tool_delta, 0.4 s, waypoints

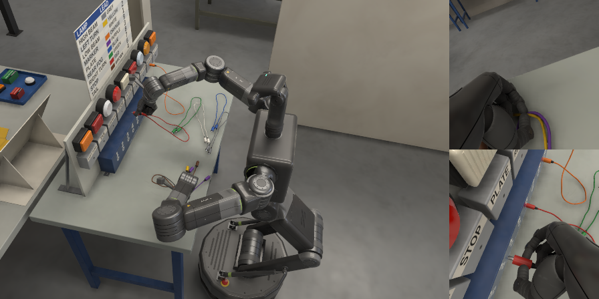R -316 1111 1214, -51 80 -31, 17 45 88, 2, tips 18 35 105, 19 57 107, 7 45 62, -10 43 56, -22 41 51. L -151 1303 764, -34 94 4, 11 0 99, 0, tips 18 -38 106, 19 -51 108, 7 -45 62, -10 -43 56, -22 -42 51. Base. Camera 1299, 6 73 68, 100 -8 0

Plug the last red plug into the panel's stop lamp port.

R500501503501501500498t501506497i500493496m500500499r500500500l500501499 L500500502500500500500t503476483i505522481m500501501r500500500l501501501 B500500500
